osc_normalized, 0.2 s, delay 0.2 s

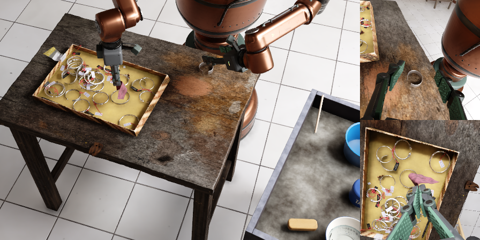R 339 -623 154, -1 -1 -100, 93 -37 -1, 1. L 369 -241 128, -81 -13 -57, -16 99 0, 72. Camera 1446 -956 1459, -53 28 -80, 46 89 0

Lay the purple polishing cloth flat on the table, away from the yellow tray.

[0.129, 0.253, -0.032, 0.013, 0.038, 0.200, 0.99, 0.000, 0.000, 0.000, 0.000, 0.000, 0.000, -0.05]
